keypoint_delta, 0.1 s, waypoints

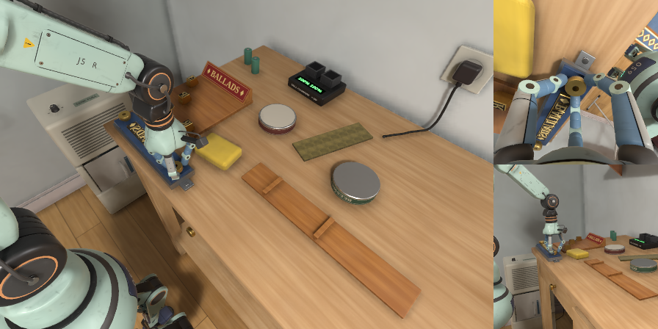R -178 541 433, 1 100 1, -75 1 -66, 32, tips 0 -24 147, 20 12 147, -22 11 147. Base. Camera 1577, 0 78 63, 100 0 0

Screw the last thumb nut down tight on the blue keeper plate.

R501501500487500491510499510t500500500i499499499m503499499 B500500500
